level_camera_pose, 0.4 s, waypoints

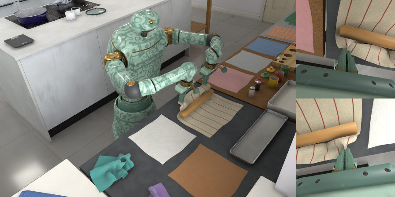R 131 865 1139, -14 98 13, -69 0 -73, 2. L 288 866 1303, -14 98 14, -69 0 -73, 2. Base. Camera 1734, -4 60 80, 100 6 0
R533716535486598513431500427002 L572717576486598514431500427002 B500500500

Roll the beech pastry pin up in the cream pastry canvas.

R538718530480596517431499427006 L577718570481596518431500427000
